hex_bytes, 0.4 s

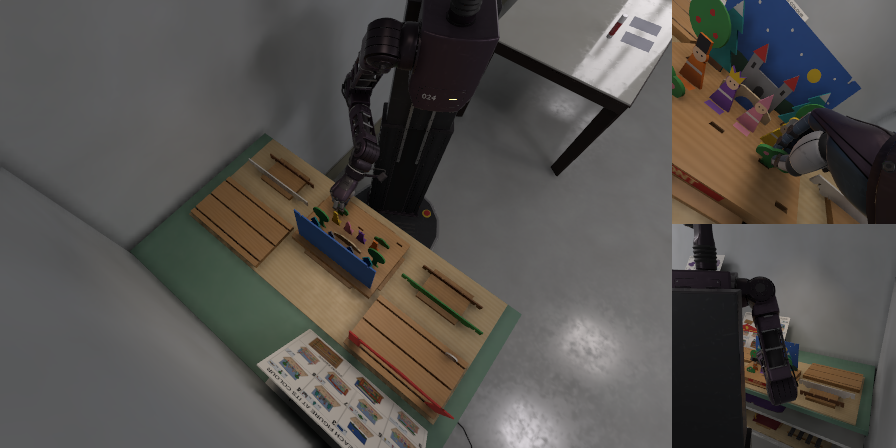R 18 1024 541, -12 98 -15, -62 -19 -76, 0, tips 12 32 104, 19 44 105, 5 44 105, -9 36 47, -18 35 43. Base. Camera 1953, 0 90 43, 100 0 0

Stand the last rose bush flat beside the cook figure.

7FF8178557777DA813FFF800800800800800800800800800800800800800800800800800800
